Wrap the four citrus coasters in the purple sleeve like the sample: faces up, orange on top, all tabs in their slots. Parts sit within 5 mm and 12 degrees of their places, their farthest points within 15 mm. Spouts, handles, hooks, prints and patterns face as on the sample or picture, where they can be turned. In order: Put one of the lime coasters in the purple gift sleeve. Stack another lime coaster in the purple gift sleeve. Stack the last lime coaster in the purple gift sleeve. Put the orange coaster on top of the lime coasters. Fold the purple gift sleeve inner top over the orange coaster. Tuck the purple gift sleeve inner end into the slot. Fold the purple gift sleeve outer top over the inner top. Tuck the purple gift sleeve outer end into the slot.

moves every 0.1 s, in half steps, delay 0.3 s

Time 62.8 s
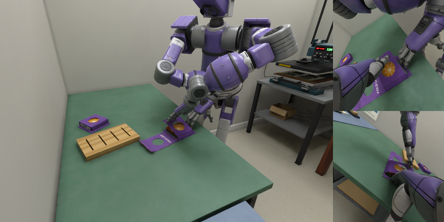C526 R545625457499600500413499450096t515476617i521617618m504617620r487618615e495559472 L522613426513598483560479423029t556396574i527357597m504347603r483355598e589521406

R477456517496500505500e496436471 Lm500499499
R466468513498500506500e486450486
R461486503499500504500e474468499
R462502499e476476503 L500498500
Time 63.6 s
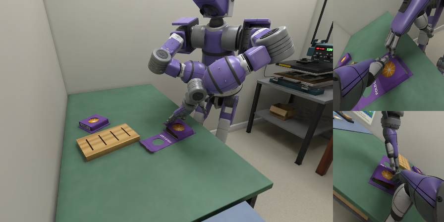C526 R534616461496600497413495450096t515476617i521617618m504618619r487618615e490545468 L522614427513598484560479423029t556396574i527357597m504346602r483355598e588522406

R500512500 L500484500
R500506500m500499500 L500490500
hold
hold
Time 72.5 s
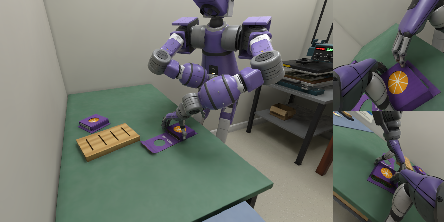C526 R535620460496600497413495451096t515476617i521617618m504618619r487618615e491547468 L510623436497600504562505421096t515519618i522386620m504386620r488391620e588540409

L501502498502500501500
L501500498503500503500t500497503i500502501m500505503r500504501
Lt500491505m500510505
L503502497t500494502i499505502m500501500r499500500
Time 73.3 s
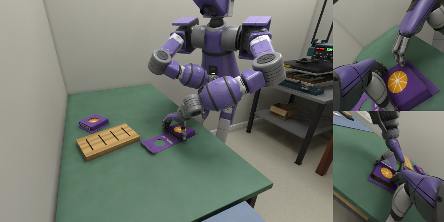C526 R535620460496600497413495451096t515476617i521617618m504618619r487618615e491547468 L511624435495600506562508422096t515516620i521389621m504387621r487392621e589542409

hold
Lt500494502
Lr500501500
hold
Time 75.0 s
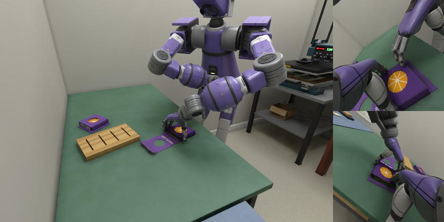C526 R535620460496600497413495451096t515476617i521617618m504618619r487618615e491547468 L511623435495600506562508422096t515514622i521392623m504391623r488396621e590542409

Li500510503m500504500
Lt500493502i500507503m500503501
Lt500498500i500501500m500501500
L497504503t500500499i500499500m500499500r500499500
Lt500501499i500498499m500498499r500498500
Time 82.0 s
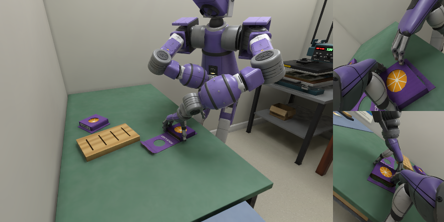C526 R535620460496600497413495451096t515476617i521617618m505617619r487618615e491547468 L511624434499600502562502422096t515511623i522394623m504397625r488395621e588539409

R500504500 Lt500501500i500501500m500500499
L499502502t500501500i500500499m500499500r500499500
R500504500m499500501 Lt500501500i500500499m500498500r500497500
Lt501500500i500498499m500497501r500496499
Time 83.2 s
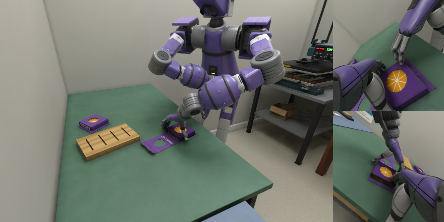C526 R535621460495600497413494450096t515476617i521617618m504617619r487618615e491547468 L511624434499600502562502422096t515523617i521379615m504384620r488383616e588540409

hold
hold
hold
Rm500501500
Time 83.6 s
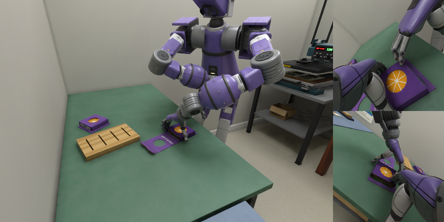C526 R535621460495600497413494450096t515476617i521617618m504617619r487618615e491547468 L511624434499600502562502422096t515523618i521384618m504384620r488383616e588540409

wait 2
R498500499
hold
R500500500
R500500500500500500500m500499500
hold
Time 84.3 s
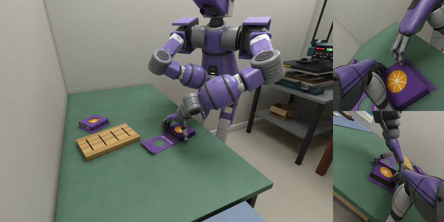C526 R535621460495600497413495451096t515476617i521617618m504618619r487618615e491547468 L511624434499600502562502422096t515522618i521384618m504384620r488383616e588540409

hold
R500502500
R500506500
R500510500
R500512500
hold
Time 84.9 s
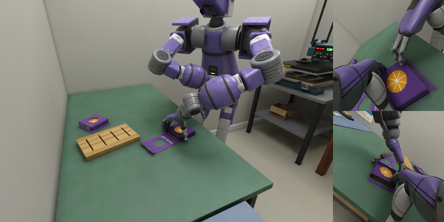C526 R535621460495600497413495451096t515476617i521617618m504617618r487618615e491547468 L511624434499600502562502422096t515522618i521384618m504384620r488383616e588540409

hold
R499506502m501499502
hold
hold
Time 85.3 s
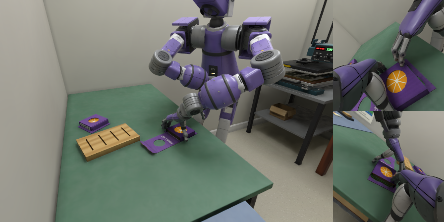C526 R535622460494600497413493451096t515476617i521617618m504618618r487618615e492548468 L511624434499600502562502422096t515522618i521384618m504384620r488383616e588540409

R500500500 L498494499
R500492500 L500484497
R502478501m500499501 L505468494500498500500
R502466501t500498498i500503498m500503498r500503498 L513456490503494500500t500497501i500502502m500503502r500502502
R495468490t498493496i500507495m500507494r500507495 L535460477506486500500t500496501i500502501m500502501r500503502
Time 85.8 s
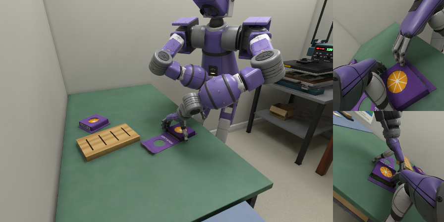C526 R535621460495600497413494451096t515476617i521617618m504617619r487618615e492547468 L511622434499600502562502422096t515522618i521384618m504384620r488383616e588539408

R486476480t500493496 L555472460510480498500t500488504i500507503m500505501
R473484470499498502500 L571486447514474496500t500499500i500503501m500501500
R463490460 L578494443515470495500t500494502i500506503m500503501
R454496453 L571498453515468495500t501489503i500508503m500504501
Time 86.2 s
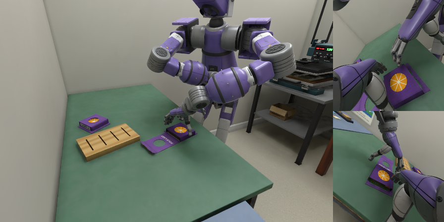C526 R533614457495600497413495450096t514470613i521623613m504623614r487624610e489542468 L520614427499600507571506430096t515515620i521389620m504387621r488386617e598533406

R446498446499500502500 L556500471514470496500t500504499i500498499m500499500
R436502440 L536502491511472496500
R426504432499498502500 L523504507511472496500t500510497
R423504430 L515504516511474496500i500497499m500499500
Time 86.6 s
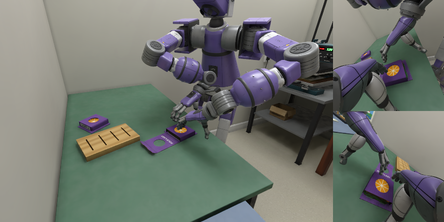C526 R522613446494600496414493450096t515469612i521624613m504624614r487625610e482535470 L534613419499598518586510450096t515512622i521392622m504389622r488386618e616533406

R421504430 L514502517511476496500
R422504428499500502500 L513502516511476496500
R420504427 L514502517511474496500
R423506430 L513504519513474498500
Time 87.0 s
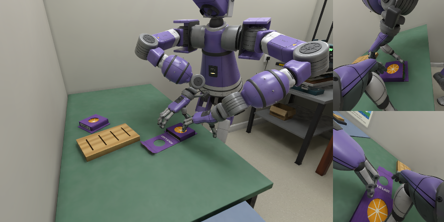C526 R507614433494600496414493449096t515469612i521624613m504624614r487625610e474529475 L538614422498597525594511466096t515519619i521387620m504387621r488386618e623533407

R422506431499498502500 L514504517513476498500
R423506430 L514504517511476496500
R423506430497500503500 L514502517511474496500
R423506430 L513502519511474496500
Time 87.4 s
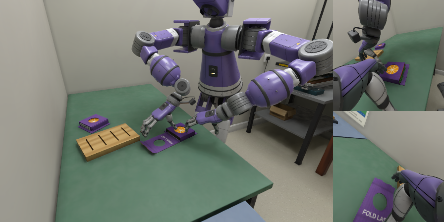C526 R489615416493600496415492448096t515469612i521624613m504624614r487625610e471528478 L540614427495594533599510486096t515519619i521387620m504387621r488386618e628531409

R425506428 L516502519513476498500
R428504431497498500500e518538491 L514504517511476496500
R434506436e523542488 L513504516511478496500
R449506454499500502500e526530485 L508502512507484498500
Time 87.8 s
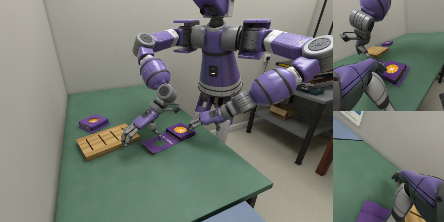C526 R472616401492600496415491448096t515469612i521624613m504624614r487625610e473531476 L543615431490591539599508506096t515519619i521387620m504387621r488386618e631529409

R471506470 L508502509504490498500
R487502484 L503498503503496500500
L502500501
hold
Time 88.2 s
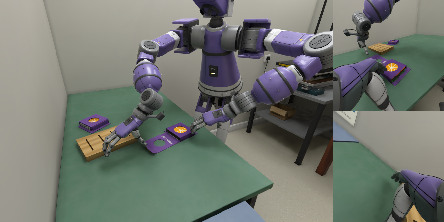C526 R460617390491599495415490448096t515469612i521624613m504624614r487625610e478538473 L545615434486589543598506520096t515519619i521387620m504387621r488386618e631525409

hold
R502508501 L500508500
R502516501 L500516500
R503526503 L500522500
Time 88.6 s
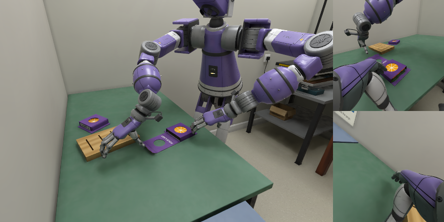C526 R460617389491599495415490448096t515469612i521624613m504624614r487625610e479538473 L546615434486589544598506521096t515519619i521387620m504387621r488386618e631526409

R503528503 L500526500
R506528502 L500526500
R504520501 L500520500
R502514501 L500512500
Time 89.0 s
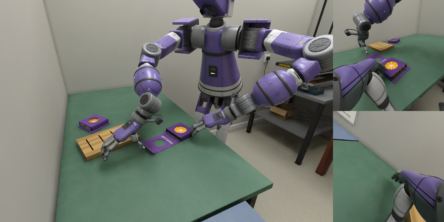C526 R460622390491599495415490448096t515469612i521624613m504624614r487625610e480541473 L546620434486589544598505520096t515519619i521387620m504387621r488386618e631530409

R499508502 L500508500
hold
R500502500
Li499502501
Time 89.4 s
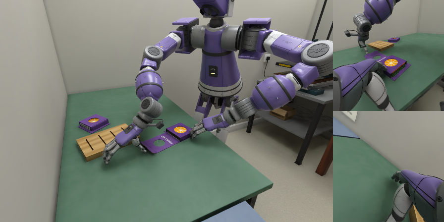C526 R461625390491599495415490448096t515469612i521624613m504624614r487625610e482544472 L546622434485589543598506520096t515519619i522386620m504387621r488386618e632533410

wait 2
R503500503 L500508500i498502501
R506500505 L500510500
R509498508
R512496510 L500512503
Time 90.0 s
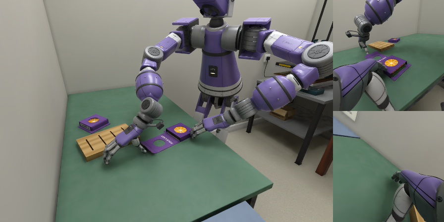C526 R461625390491599495415490448096t515469612i521624613m504624614r487625610e482544472 L546622434484589543598507521096t515519619i522387620m504387621r488386618e632534410

R513490509501498498500 L499512502i497503501
R512482508503498497500
R510470506502498494500t500500499
R513462509504496493500
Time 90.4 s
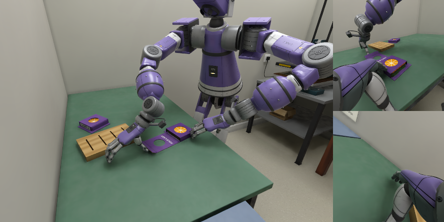C526 R463625392491599495415490448096t515469613i521624613m504624614r487625610e479542474 L546623434483589543597508521096t515519619i522386620m504387621r488386618e633535411

R521458512505496491500
R527454518508496491500 Li496503500
R536454525508494491500t500499499
R547458532506494490500t500498499
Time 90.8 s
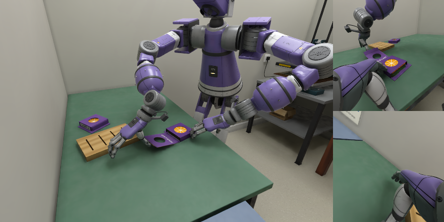C526 R467618394495600497416494446096t515470612i521624613m504624614r487625610e474535476 L545623434483589543597509521096t515519619i522387620m504387621r488386618e634535411

R553466537506496490500 Li496503501
R556474539508496491500
R562480545506494492500t500497498
R561488546506496492500 Li496504502
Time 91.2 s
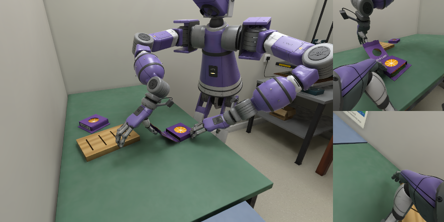C526 R476608401502600501418502442096t515471612i521624613m504624614r487625610e469527479 L545623434483589543597509521096t515519619i522387619m504387621r488386618e633535411

R561496549506496492500
R556500548505498494500
R551502548504498495500t499498499
R544506548503498497500e496494505 Li496504502
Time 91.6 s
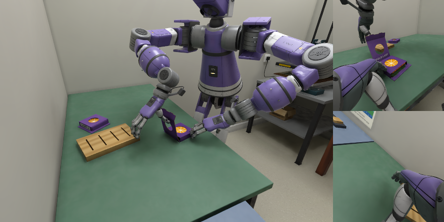C526 R490604411508600506421510440096t515469611i521624613m504624614r487625610e467524482 L545623434483589543597509521096t515519619i521387620m504387621r488386618e633535411

R538508551503498497500t499498499
R537512552504498495500t499498498
R531516550t499498498
R525520545t499498498
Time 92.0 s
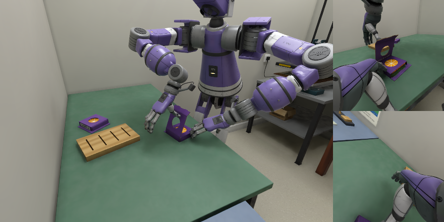C526 R501604422510599508422513439096t515468611i521624613m504624614r487625610e466523483 L545623434483589543597509521096t515519619i521387620m504387621r488386618e633535411

R520524538 Li496504501
R516528534t499499499 L502510501
R512526526501498498500t499499499 L503504500i496505501
R507522516 L503496497
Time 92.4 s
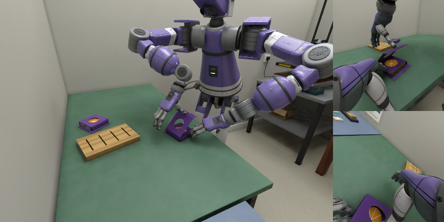C526 R508609434512599509422515439096t515466609i521624613m504624614r487625610e465526484 L545623434483589543597509521096t515519619i521387621m504387621r488386618e633535411

R505520510 L509482492
R505518507 L516468487
R508518506 L516458490i503497499
R508522506 L510454501i504496499
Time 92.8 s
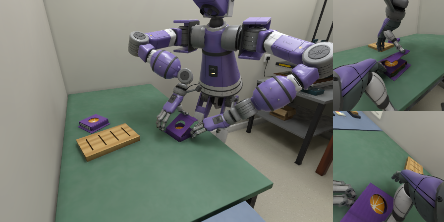C526 R510614438513599510423516438096t514465608i521624613m504624614r487625610e465529484 L546621433485589543598506520096t515519619i517391621m504387621r488386618e633532411

R505518504 L494464519
R502512501 L480476536
L476490537
L478502532e458494488
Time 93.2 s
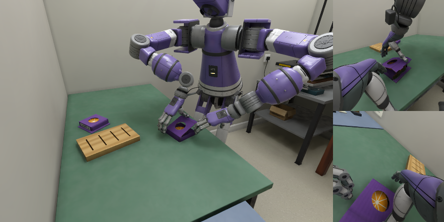C526 R512618439513599510423516438096t514465608i521624613m504624614r487625610e466532483 L548612434485589543598506521096t515519619i521388621m504387621r488386618e635523410

R503500503499500502500 L482512527e472514492
R509500505496500505500t500501500 L489520519e481522494
R515502510492500512500 L495524512e490522497
R523502517487500518500t501502502 L499522504e496520499
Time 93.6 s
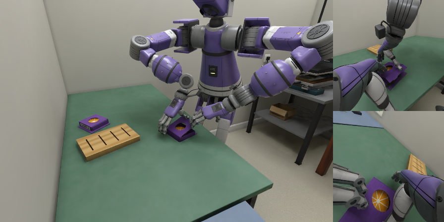C526 R512618439513599510423516438096t514465608i521624613m504624614r487625610e466533483 L544611440486589544598506520096t515519619i521388620m504387621r488386618e625520407

R526500519486500517500t501503504 L500516500e500516500
R521500515488500514500 L500510500e502512501
R514500512492500509500t500502502 L500508500e500508500
R506500505 L500504500e500502500
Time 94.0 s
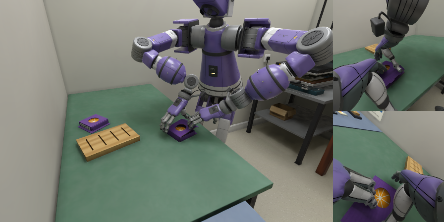C526 R516618442502600501422502438096t515467610i521624613m504624614r487625610e471536479 L543616442486589543598506520096t515519619i521388620m504387621r488386617e624524407

Lr499500500
hold
hold
hold
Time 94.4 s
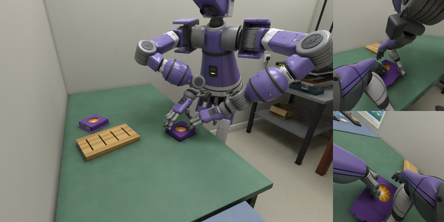C526 R517618444498600497422497438096t515469612i521624613m504624614r487625610e474537477 L543617442486589544598506520096t515519619i521388620m504387621r488386617e624525407

R500506500
R500512500 Lr499501501
R499520502
R497526500500502500500
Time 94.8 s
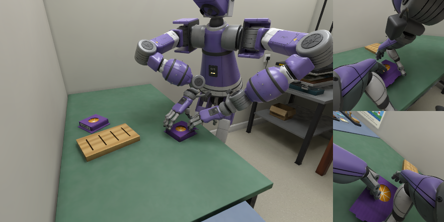C526 R517619444498600498422497438096t515469612i521624613m504624614r487625610e474537477 L543617442486589544598506520096t515519619i521388620m504387621r488386617e624525407

R498524499
R498518499t500503501i500496503m500497502r500497502 Lr499501500
Rt500508505i500490507m500492506r500491506
R497500497t500512507i500486509m500488508r500488509
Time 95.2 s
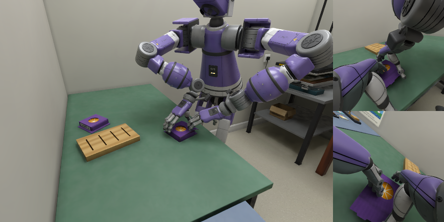C526 R517624444498600498421497438096t515469612i521624613m504624614r487625610e475540477 L543617442486589544598506520096t515519619i521388620m504387621r488386618e624525407

R495498496t500508506i500490506m500489508r500488508
R497498497t501500500i500497501m500502498r500496503
R498500499t501504501i499495501m500503497
R497500497t501511504i499493502m500502497r500501499
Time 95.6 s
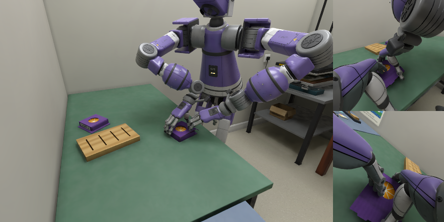C526 R516624443497600497421496438096t514475616i521616619m504615621r487615617e474541477 L543617442486589543598506520096t515519619i521388620m504387621r487386618e624525407

R495496496t500513505m500497499r500499500
R494496495t500514505i500488505m500492503r501496501 Lr499501501
R495496496t500515505i500488505
R495498496
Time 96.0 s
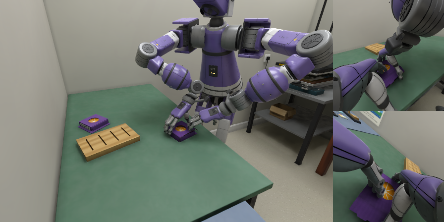C526 R516624443498600498422497438096t514478617i521614619m504615618r487614617e474540478 L543616442485589543598506520096t515519619i521388620m504387621r488385617e624525407

R497498497t501513504i500489504m500496502r500499501 Lr499504502
Rt501511503m500496502
R498498499t501510503i500489504m500496502r500499500
Rt500509502i499489504m500496502r500498501 Lr498504502
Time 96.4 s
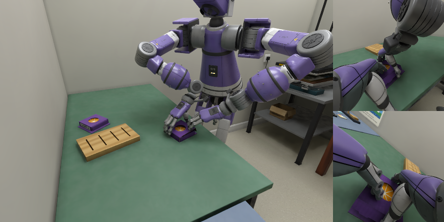C526 R515624442497600497421496438096t514485620i521609621m504610621r488611619e474540478 L543616442485589543598507521096t515519619i521388620m504386621r488384617e625525407

Rt500509502i499488504m500495502 Lr498505502
Rt500510502i499488504
Rt500509502i500486505m500494502r500499501
Rr500498501 Lr497506502
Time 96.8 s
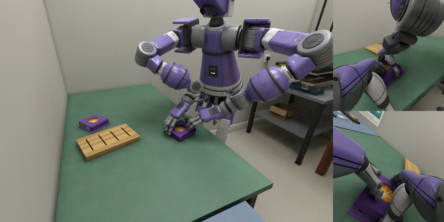C526 R515623442497600497421496438096t514490622i521608622m504608623r488610620e473539478 L543616442484589543598507521096t515519619i521388620m504386621r488384617e625525407

Rt500507502i500489504m500495502
Rt501504501i499490503m499497501
R500502500504498498500t500502500i499491503 L502508501r498506502
Rt500501500i499492503 L502510501r498507503
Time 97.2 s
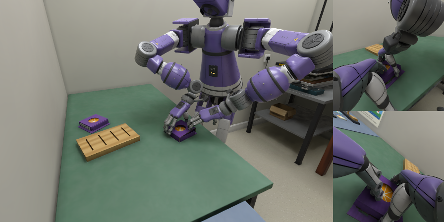C526 R514623442497600497421495438096t514489622i521610623m504607624r488608621e474539478 L543616442484589543598507520096t515519619i521388620m504386621r488385617e625525407

R500502500501498498500i500493503m500497501 L502512501
Rt499500500m500498501 L502512501
R498504499m500499500 L502510501r497506502
Rt499501500i500495502 L502510501r497505502
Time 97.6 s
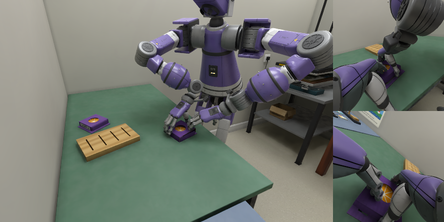C526 R514623442496600497422495437096t515488621i521609623m504607624r488608621e474539478 L543617442485589543598507520096t515519619i521388620m504386621r488386618e625526407

Rt499501500 L502512501
Rm501500500
L502512501
hold
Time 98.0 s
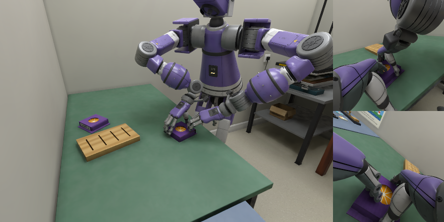C526 R514623442496600496422495437096t515486621i520608623m504606624r488608621e474539478 L543618442484589542598508520096t515519619i521388620m504386621r488386618e625527407

R500504500t499503500i501494502 Lr496505502
hold
Rt499502500i501495502 Lr495506502
Rm499499500 L500510503504500493500
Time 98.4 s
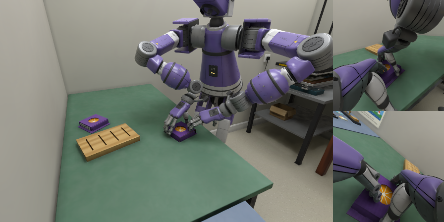C526 R514623442496600497422495437096t514486621i520609623m504607624r488608621e474539478 L543618442483589542598509520096t515519619i521388620m504386621r489386617e626527408

Rt499503501i500494502m499498500
Rt499511503i500489504m500496501r500499500 L502510501
Rt499516503i500486504m500494501r500498501 L502510501r495506503
Rm500494501
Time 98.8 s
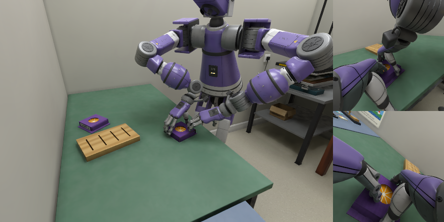C526 R514623442496600497422495437096t514486621i521609623m504606624r488608621e474539478 L542618442484589542598508521096t515519619i521388620m504386621r488386617e625527407

R498506499t499518504i500484505m500490503r500494502 Lr494507503
hold
Rm500490502 Lr494507503
Rm500492501
